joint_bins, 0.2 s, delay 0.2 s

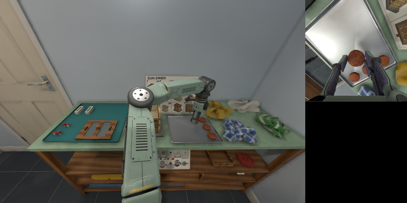R joints -12 109 95 82 70 88 -123, 730 -286 83, 0 0 -100, 81 -59 0, 47. Torso joints 611. Base. Camera 245 -2 541, 84 -2 -55, -2 -100 0

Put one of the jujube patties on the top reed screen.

113 128 111 127 130 144 121 95 128 128 128 128
